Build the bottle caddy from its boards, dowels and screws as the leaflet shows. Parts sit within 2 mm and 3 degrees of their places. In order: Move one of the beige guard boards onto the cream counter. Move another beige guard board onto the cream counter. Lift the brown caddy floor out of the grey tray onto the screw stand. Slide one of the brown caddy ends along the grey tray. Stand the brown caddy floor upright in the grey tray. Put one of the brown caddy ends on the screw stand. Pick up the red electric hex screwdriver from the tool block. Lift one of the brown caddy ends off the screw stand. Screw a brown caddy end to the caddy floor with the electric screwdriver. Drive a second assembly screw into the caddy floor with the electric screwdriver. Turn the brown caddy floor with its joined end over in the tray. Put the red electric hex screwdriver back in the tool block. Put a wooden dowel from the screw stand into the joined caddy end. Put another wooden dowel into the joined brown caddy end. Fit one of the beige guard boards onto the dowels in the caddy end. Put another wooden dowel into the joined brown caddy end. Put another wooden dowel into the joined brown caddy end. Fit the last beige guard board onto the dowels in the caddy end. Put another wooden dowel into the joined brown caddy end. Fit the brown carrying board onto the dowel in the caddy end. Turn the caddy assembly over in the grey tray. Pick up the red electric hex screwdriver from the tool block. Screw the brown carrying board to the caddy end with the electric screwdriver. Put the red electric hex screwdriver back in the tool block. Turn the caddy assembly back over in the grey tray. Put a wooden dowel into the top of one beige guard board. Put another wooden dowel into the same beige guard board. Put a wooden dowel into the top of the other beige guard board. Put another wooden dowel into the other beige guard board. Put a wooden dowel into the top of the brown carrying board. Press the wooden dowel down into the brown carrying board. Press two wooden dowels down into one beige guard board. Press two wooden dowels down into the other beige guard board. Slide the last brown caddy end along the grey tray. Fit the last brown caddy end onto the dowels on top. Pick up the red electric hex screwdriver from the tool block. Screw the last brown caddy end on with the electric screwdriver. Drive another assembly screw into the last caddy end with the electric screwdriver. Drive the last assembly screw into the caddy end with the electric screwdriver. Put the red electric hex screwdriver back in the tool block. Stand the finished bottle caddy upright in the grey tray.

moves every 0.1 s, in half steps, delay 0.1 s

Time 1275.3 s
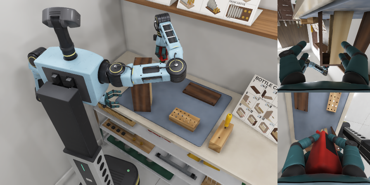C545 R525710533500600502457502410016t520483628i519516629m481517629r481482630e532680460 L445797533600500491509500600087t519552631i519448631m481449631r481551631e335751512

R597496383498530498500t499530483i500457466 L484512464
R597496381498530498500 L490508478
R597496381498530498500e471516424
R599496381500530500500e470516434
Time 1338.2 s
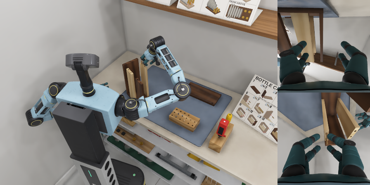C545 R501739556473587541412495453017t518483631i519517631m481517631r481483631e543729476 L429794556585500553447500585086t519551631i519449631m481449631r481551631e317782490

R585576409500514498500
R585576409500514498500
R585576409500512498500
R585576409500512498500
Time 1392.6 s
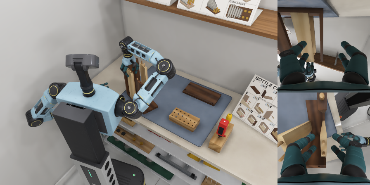C545 R471749550500600500414500449042t518471631i519529631m481529631r481471631e524705496 L429794556585500553447500585086t519551631i519449631m481449631r481551631e317782489

R532440538
R550468556
R560486568
R567498574
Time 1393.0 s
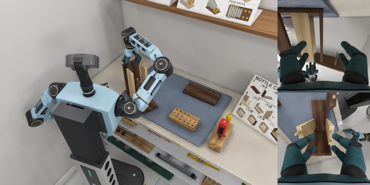C545 R475740555500600500414500449042t518471631i519529631m481529631r481471631e521702497 L429794556585500553447500585086t519551631i519449631m481449631r481551631e317782489

R565504574
R554528560
R538554542
R522580522
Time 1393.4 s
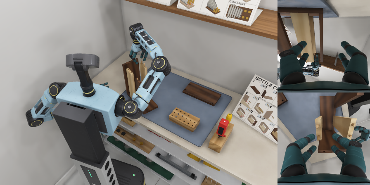C545 R486742569499600499414499449042t518471631i519529631m481529631r481471631e518705502 L429794556585500553447500585086t519551631i519449631m481449631r481551631e317782489

R510592508e518528502
R504590500
R500580498
R500564498
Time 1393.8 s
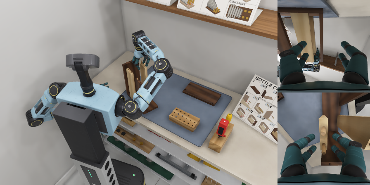C545 R488757571500600500414500449042t518471631i519529631m481529631r481471631e521710503 L429794556585500553447500585086t519551631i519449631m481449631r481551631e317782489

R500550498
R500536498
R500528498
R500522496
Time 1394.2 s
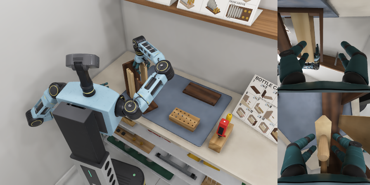C545 R488765571500600500414500449042t518471631i519529631m481529631r481471631e523713503 L429794556585500553447500585086t519551631i519449631m481449631r481551631e317782489

R500526498
R502528498
R502532498
R502536498
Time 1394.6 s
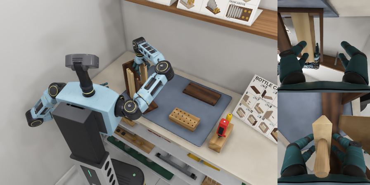C545 R488767571500600500414500449042t518471631i519529631m481529631r481471631e523714503 L429794556585500553447500585086t519551631i519449631m481449631r481551631e317782489

R502538498
R502542500
R504544500
R504542500
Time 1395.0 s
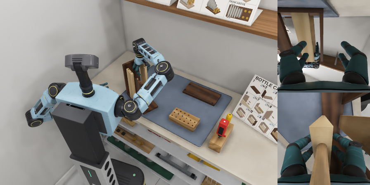C545 R488769571500600500414500449042t518471631i519529631m481529631r481471631e523715503 L429794555585500553447500585086t519551631i519449631m481449631r481551631e317782490

R504540500
hold
hold
hold
R504516500
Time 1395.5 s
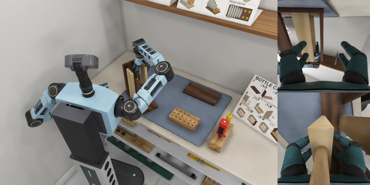C545 R488769571500600500414500449042t518471631i519529631m481529631r481471631e523716504 L429794555585500553447500585086t519551631i519449631m481449631r481551631e317782490

R504498500
R506478496
R508462488
R516460472
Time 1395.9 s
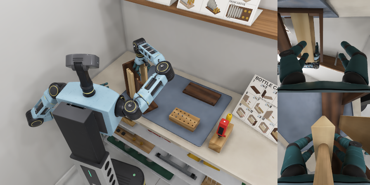C545 R488769571500600499414500449042t518471631i519529631m481529631r481471631e523715503 L429794556585500553447500585086t519551631i519449631m481449631r481551631e317783489

R520472456
R522492456
R518506466
R512516482
